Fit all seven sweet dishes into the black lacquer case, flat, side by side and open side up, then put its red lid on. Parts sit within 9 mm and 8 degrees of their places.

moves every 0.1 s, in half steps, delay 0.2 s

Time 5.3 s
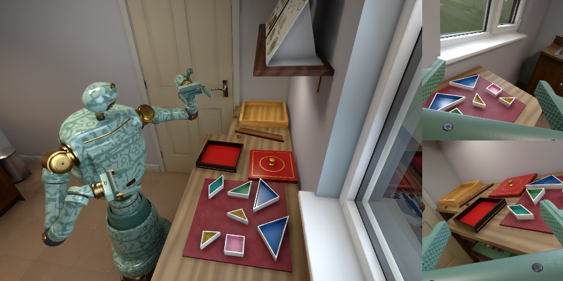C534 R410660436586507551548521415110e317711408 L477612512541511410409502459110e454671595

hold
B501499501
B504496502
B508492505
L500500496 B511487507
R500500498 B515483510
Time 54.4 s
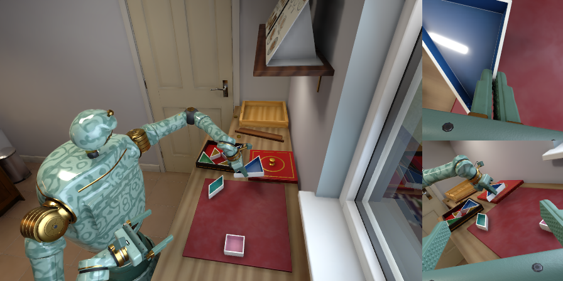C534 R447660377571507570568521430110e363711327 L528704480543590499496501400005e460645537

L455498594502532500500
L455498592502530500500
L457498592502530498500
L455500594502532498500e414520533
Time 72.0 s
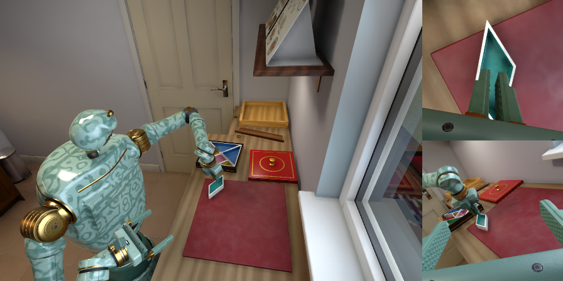C534 R447660377571507570568521429110e363711327 L491709477519596519569501427009e461644536

hold
hold
hold
hold
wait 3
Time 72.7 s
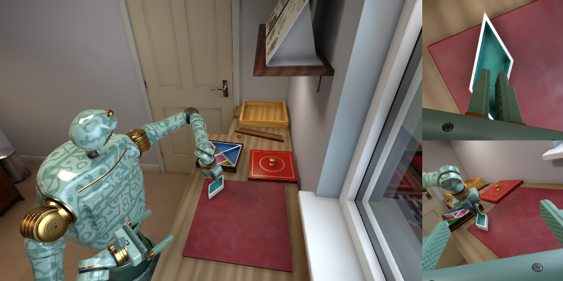C534 R447660377571507570568521429110e363711327 L491709476518597519570501428009e461644535

L498504502
L498510500
L500522500
L500534500
L500540500
L500538500
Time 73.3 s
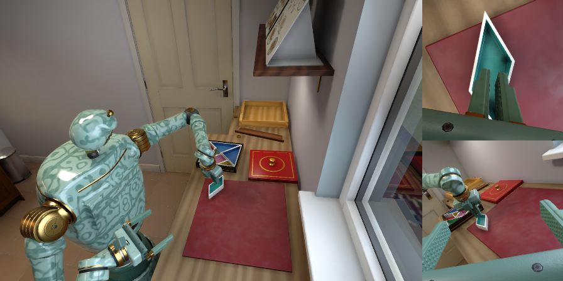C534 R447660377571507570568521429110e363711327 L491711476518597519570501428009e462645535

L498526500
L498514500500500500518
hold
L500500500
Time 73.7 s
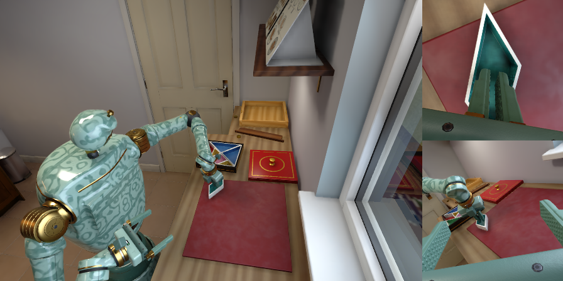C534 R447660377571507570568521429110e363711327 L491719476518597519570501428009e462649534

hold
hold
hold
L500490500e500488502
L500478502
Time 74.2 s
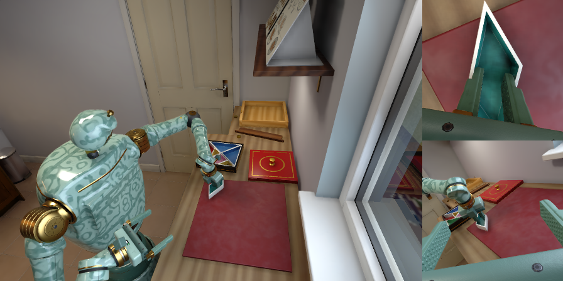C534 R447660377571507570568521429110e363711327 L491720476518597519569501428023e462649534

L498456508500498500500
L495438520500494500500
L491438548500490498500
L488450573500486500500
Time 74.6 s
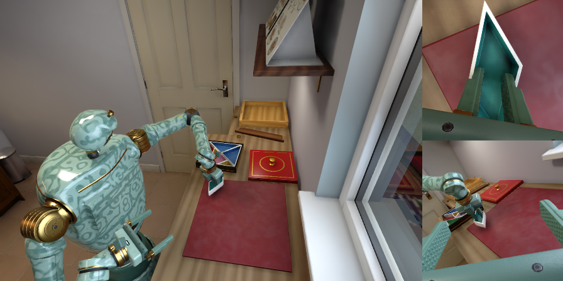C534 R447660377571507570568521429110e363711327 L490711478518597519571501430023e460645536

L487470593500482500500
L486488603500480500500
L484500605502482500500
L486502605502482500500
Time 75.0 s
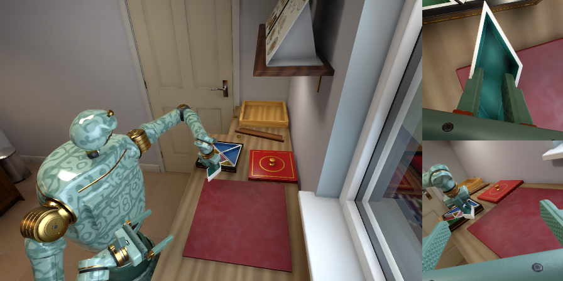C534 R447660377571507570568521430110e363711327 L488704494516597520578500437023e450645546

L486502605500482500500
L486504607500482500500
L486508607502480500500e421524524
L486512605502480500500e429524518
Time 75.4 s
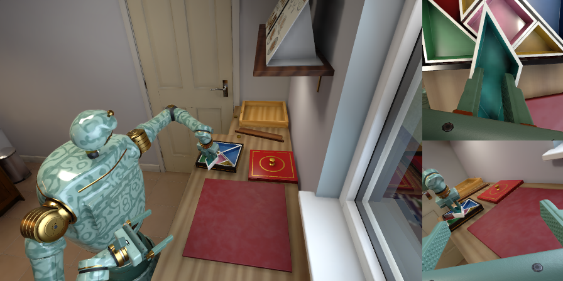C534 R447660377571507570568521430110e363711327 L485705517513597522586500448023e431649557

L486514603502482500500e435518515
L486512605502482500500e441512509
L489508600502482500500e454512506
L489506586500482500500
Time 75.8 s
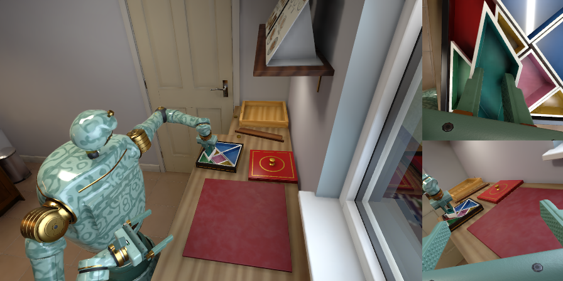C534 R447660377571507570568521429110e363711327 L482708539510597524592501461023e415654562

L493504560500488500500
L496500532502492498500
L497498512
hold
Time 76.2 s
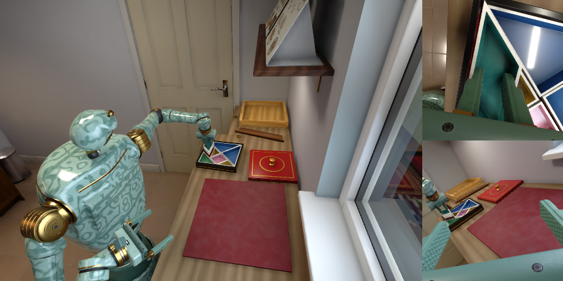C534 R447660377571507570568521429110e363711327 L481709555507597524596501471023e407656563

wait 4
L500498498
hold
hold
hold
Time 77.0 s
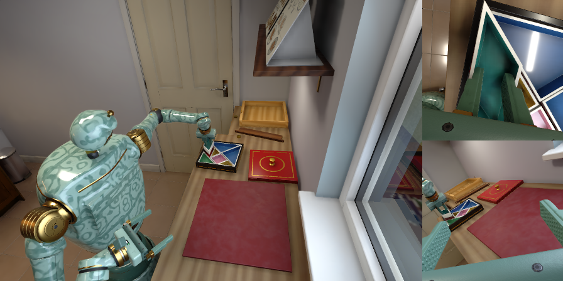C534 R447660377571507570568521429110e363711327 L480709556507596525596500472023e407656563

L500500500
L500504500500500502500
L500512500
L498520500
L498528500
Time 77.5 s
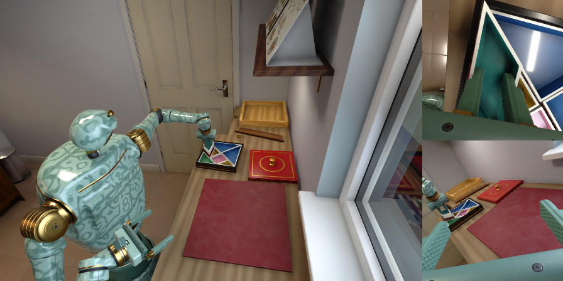C534 R447660377571507570568521429110e363711327 L481711556506597525596501472023e407656563

L500534500
L500532500
L500524500
L498514500
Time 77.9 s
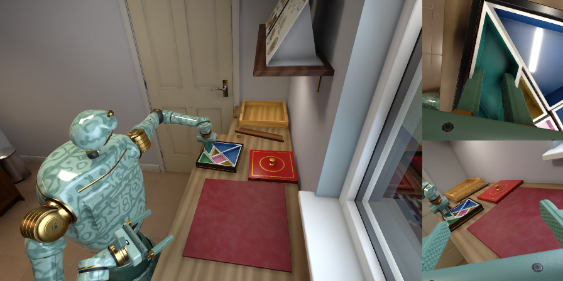C534 R447660377571507570568521429110e363711327 L481717556506597525596501472023e408656563

L498506500
hold
L500500500
L500500500500500500490
hold
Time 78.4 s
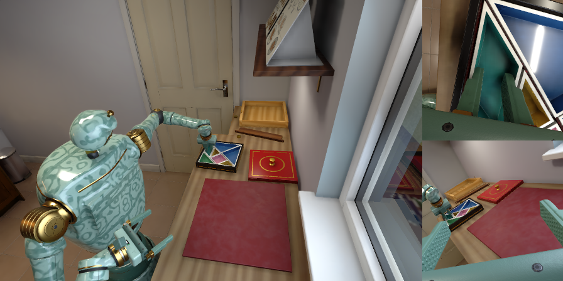C534 R447660377571507570568521429110e363711327 L480720556506597525596501472023e408657562

hold
hold
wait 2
L500492500
L500480500
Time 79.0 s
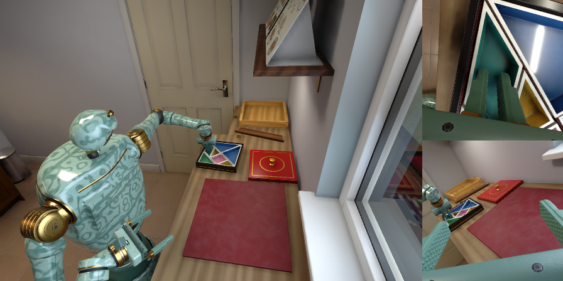C534 R447660377571507570568521429110e363711327 L480720556506597525596501472013e408657562

L506458496502504500500e502498500
L516440493502508498500
L541444484504516498500
L564458473508524498539
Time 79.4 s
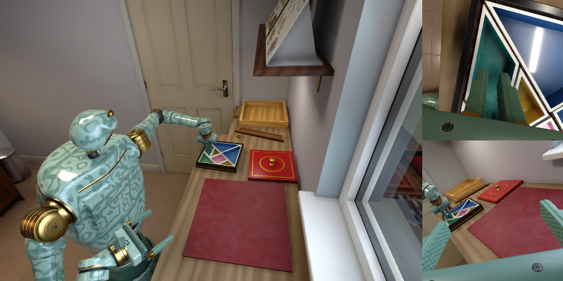C534 R447660377571507570568521429110e363711327 L481715555507596526596501471013e408656562

L582476466510528497500
L588492463508528494500
L590498461508528494500
L592498461508530494500
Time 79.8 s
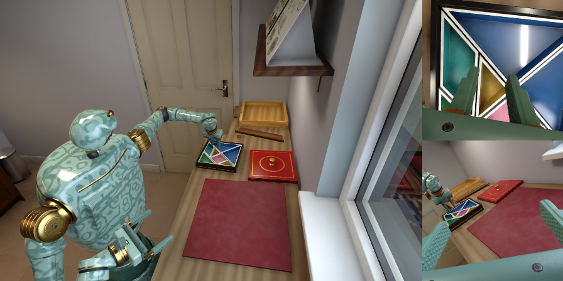C534 R447660377571507570568521429110e363711327 L494706550513595529590501456048e419652561

L592498461508530492500
L594498461508530492500
L592498461506528492500
L594498461507528490500e562486461
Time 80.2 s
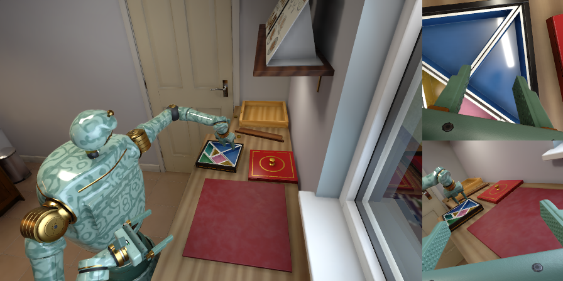C534 R447660377571507570568521429110e363711327 L514706542523592531578501438052e435648555

L592498461507530490500e560488457
L592496461507530490500e556490455
L592500461505530490500
L594500459505530488500
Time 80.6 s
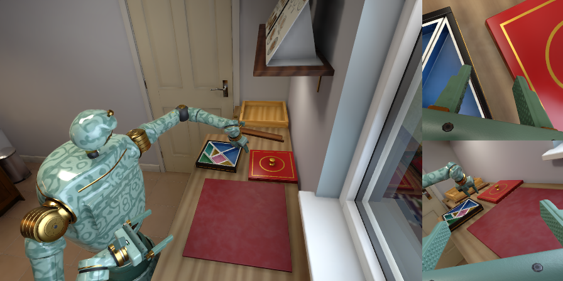C534 R447660377571507570568521429110e363711327 L534706533534589529563501422052e450646546

L592500459505528488500
L592500459505528490500
L586500463503528490500
L576498468503528488500
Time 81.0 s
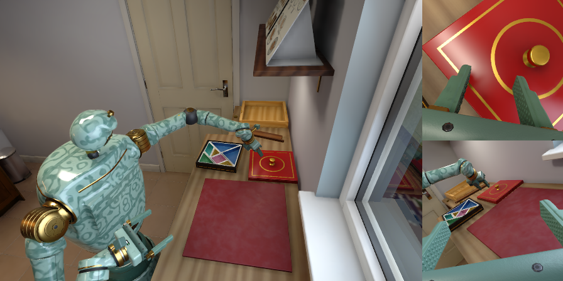C534 R447660377571507570568521429110e363711327 L554706524545586524545501411052e462646535

L551498479503520490500
L527498489502512494500
L510498497
L502498502500502498500
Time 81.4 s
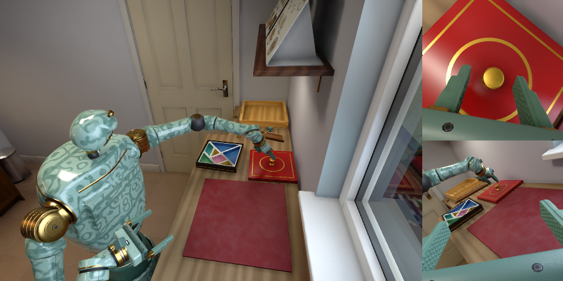C534 R447660377571507570568521429110e363711327 L570706517554583516527501404052e470649523

L500498502
hold
hold
L498502500
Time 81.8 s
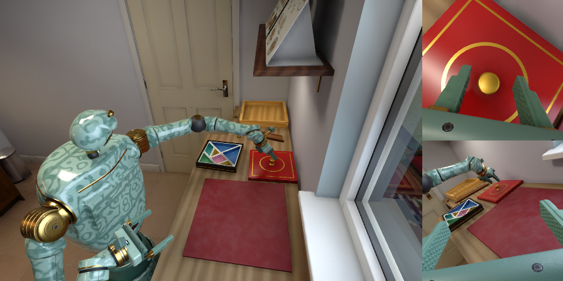C534 R447660377571507570568521429110e363711327 L571706517555582515525501403052e470649522

L498508502
L498522502
L498532500
L500538500
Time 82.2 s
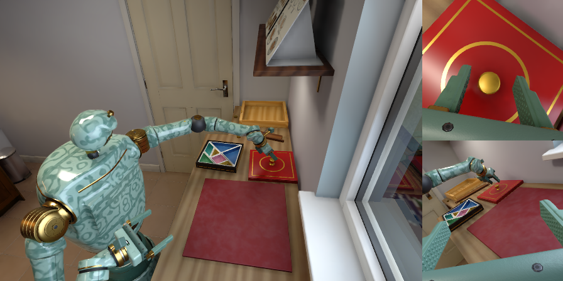C534 R447660377571507570568521429110e363711327 L571707517555582515525501403052e470650522

L500536500
L498526500
L498512500
L498504502
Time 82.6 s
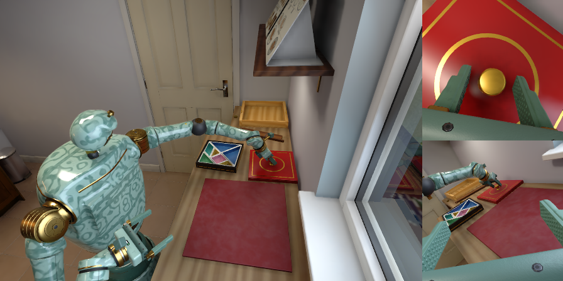C534 R447660377571507570568521429110e363712327 L571715517555582515524501403052e471654521

hold
hold
L500498500500500500468
hold
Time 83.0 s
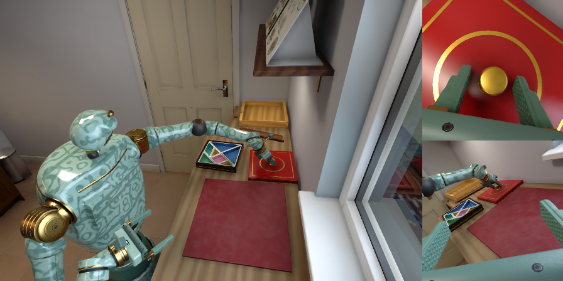C534 R447660377571507570568521429110e363711327 L571717517555582515524501403052e471654521

hold
hold
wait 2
L498490500
L498478500
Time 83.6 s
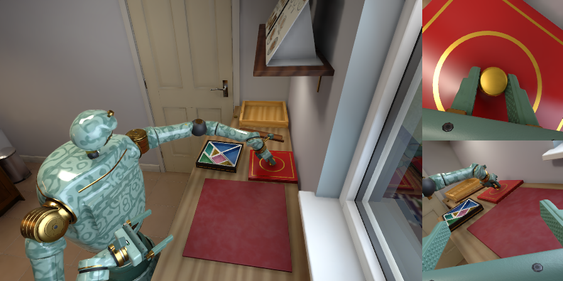C534 R447660377571507570568521429110e363711327 L571717517555582515525501403031e471654520

L500452500
L498432500
L490430501
L480442507
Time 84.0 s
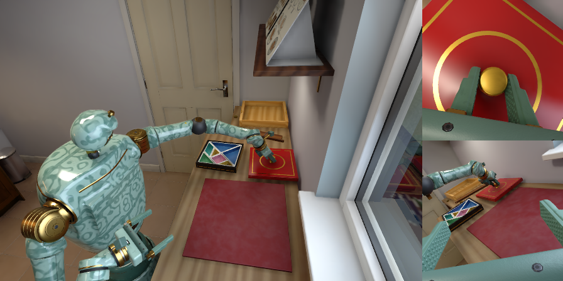C534 R447660377571507570568521429110e363712327 L571710517555582515525501403031e471652521

L455464516500502500500
L431484524500504500500e448484575
L414494531500504500500e433490583
L406496533500504500500e422498582
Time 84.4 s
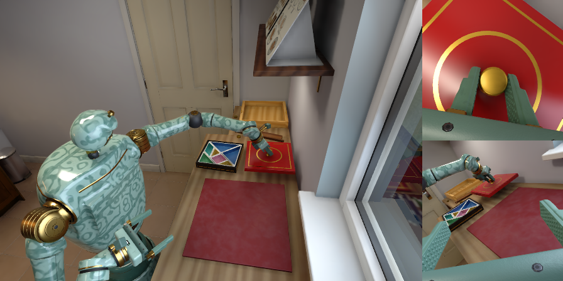C534 R447660377571507570568521430110e363711327 L564701519555582515524502403031e466647529

L402496533500504500500
L402498533500504500500
L404500535498504500500
L404500535498504500500
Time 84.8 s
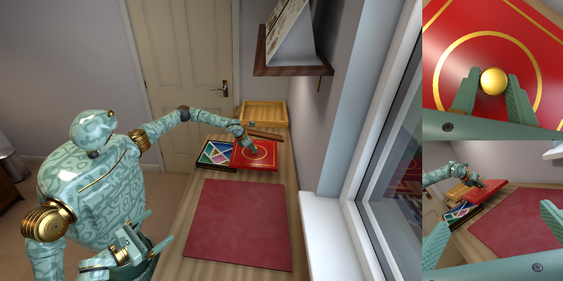C534 R447660377571507570568521430110e363711327 L542701527556582513520502402031e445647550

L404502535500504500500
L402502535500504500500
L404504535500504500500e400520531
L404504535500504500500e399524523
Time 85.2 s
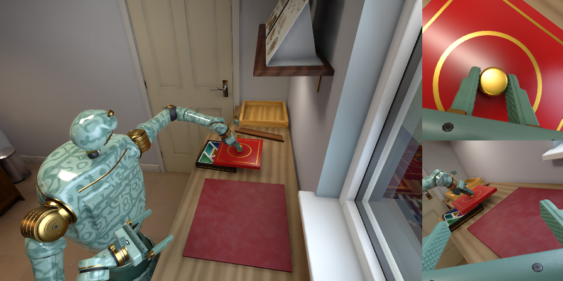C534 R447660377571507570568521430110e363711327 L524702534556582511517501402031e430650558

L410502531500504500500e403520513
L420500528e409514507
L445500519500502500500
L469500510
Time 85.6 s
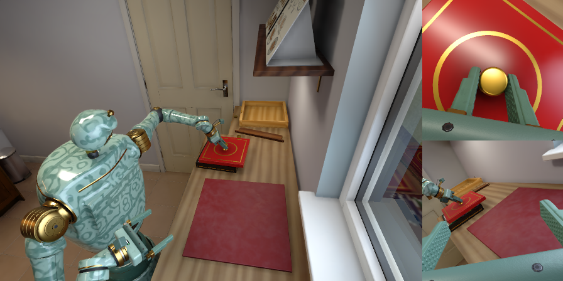C534 R447660377571507570568521429110e363711327 L505703541556582509514501401031e408654563

hold
L496496502
hold
hold
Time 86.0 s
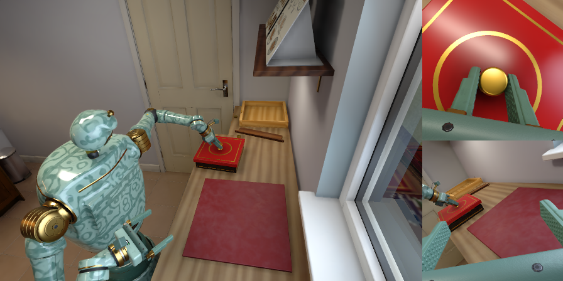C534 R447660377571507570568521429110e363711327 L499703543556582508514501401031e400655563

L500498500
L500500500
L500504500
L500510498
L498518498498500500500
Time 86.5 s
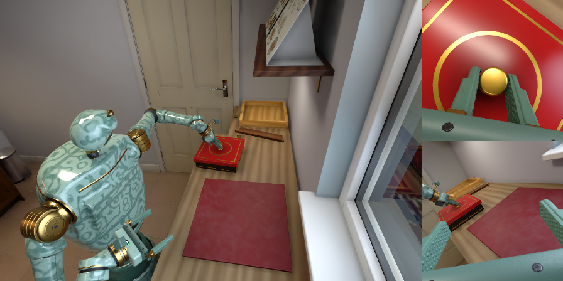C534 R447660377571507570568521429110e363711327 L499704543556582508514501401031e400655563

L498520500
L498518500
L498514500
L498508500
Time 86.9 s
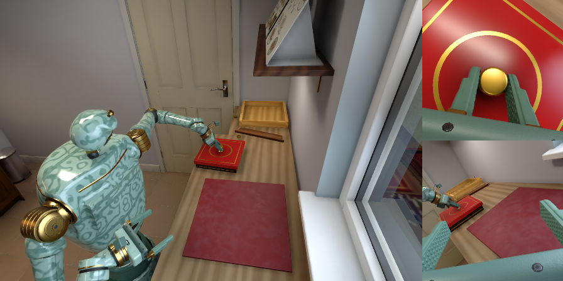C534 R447660377571507570568521429110e363711327 L499709543556582508514500401031e400656563

L498502498
hold
hold
L498506500500500502529
hold
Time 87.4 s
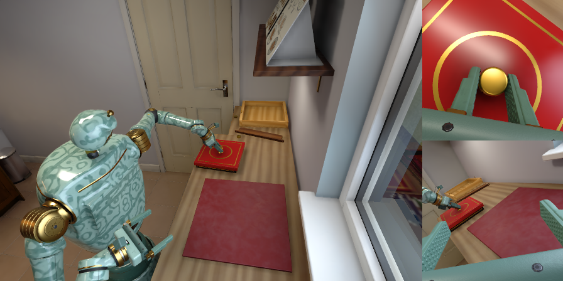C534 R447660377571507570568521429110e363711327 L499710543557582508514500401031e400656563

L500504500500500500500
hold
L498494500
L498488500
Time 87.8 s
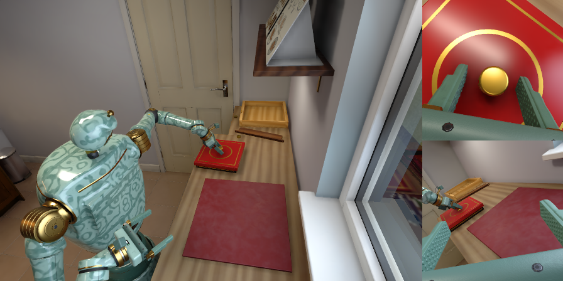C534 R447660377571507570568521429110e363711327 L499711543556582508514500401060e401656563

L498474500
L498450500
L490430493e492498500
L477422487
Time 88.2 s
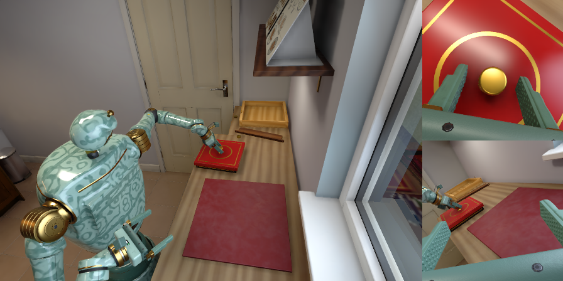C534 R447660377571507570568521429110e363711327 L499708543556582508514500401060e400655563

L463422480
L453426473
L459442474
L473466483
